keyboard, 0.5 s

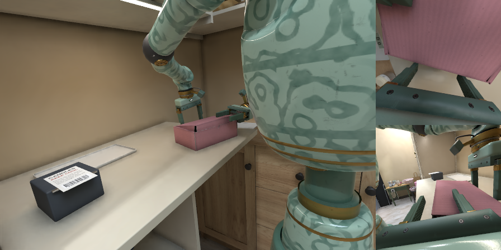R 139 185 812, -81 0 -58, -58 -9 81, 67. L -2 212 893, 10 99 11, -81 14 -57, 96. Base. Camera 1145, -2 25 97, 100 10 0

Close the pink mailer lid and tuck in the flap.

R> d1 f15 s2 k3 l3 x1
